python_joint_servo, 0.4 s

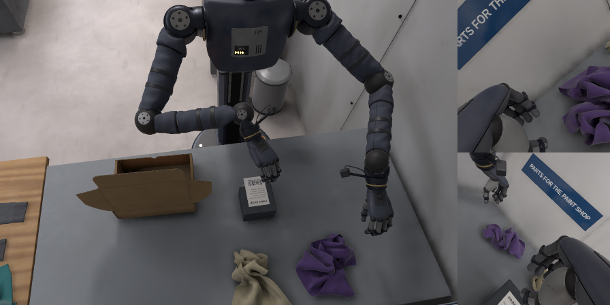R joints 58 28 -75 118 13 -73 63, 526 18 201, 34 13 -93, 85 38 36, 26, tips 15 26 124, 21 67 125, 4 67 125, -13 68 121, -28 70 109. L joints 57 44 -60 74 41 -40 31, 726 311 141, 27 0 -96, -96 8 -27, 31, tips 15 -24 124, 21 -70 125, 4 -70 125, -12 -70 122, -28 -72 109. Torso joints 798. Base. Camera 986 -212 1196, -49 9 -87, 14 99 3
right.servo_j([1.010, 0.487, -1.313, 2.064, 0.231, -1.270, 1.092])
right.gripper.move(0.026)
right.move_thumb(0.015, 0.026, 0.124)
right.move_index(0.021, 0.067, 0.125)
right.move_middle(0.004, 0.067, 0.125)
right.move_ring(-0.013, 0.068, 0.121)
right.move_little(-0.028, 0.070, 0.109)
left.servo_j([0.988, 0.771, -1.053, 1.287, 0.718, -0.695, 0.541])
left.gripper.move(0.031)
left.move_thumb(0.015, -0.024, 0.124)
left.move_index(0.021, -0.070, 0.125)
left.move_middle(0.004, -0.070, 0.125)
left.move_ring(-0.012, -0.070, 0.122)
left.move_little(-0.028, -0.072, 0.109)
torso.move(0.798)
base.move(0.000, 0.000, 0.000)

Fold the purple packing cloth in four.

right.servo_j([1.009, 0.489, -1.312, 2.065, 0.231, -1.267, 1.092])
right.move_middle(0.004, 0.068, 0.125)
left.servo_j([0.987, 0.754, -1.055, 1.279, 0.703, -0.716, 0.555])
left.gripper.move(0.019)
left.move_thumb(0.016, -0.036, 0.122)
left.move_index(0.021, -0.064, 0.124)
left.move_middle(0.004, -0.067, 0.124)
left.move_ring(-0.012, -0.066, 0.122)
left.move_little(-0.028, -0.068, 0.109)
